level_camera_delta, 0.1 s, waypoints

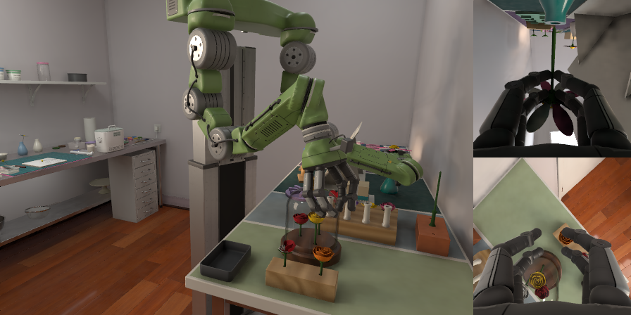R 213 249 623, 24 93 -29, -88 8 -46, 31, tips 18 -24 146, 18 23 147, -18 23 147, -18 -23 147. L 656 276 1270, 28 -1 96, -96 1 28, 1, tips 18 9 147, 18 -8 146, -18 -13 147, -18 13 147. Base. Camera 437, 0 22 98, 100 -1 0

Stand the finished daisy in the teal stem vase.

R500500500500500500501t500500500i500501500m500501500r500499500 L500524500498500500499t500497499i500506497m500508497r500492497 B500500500
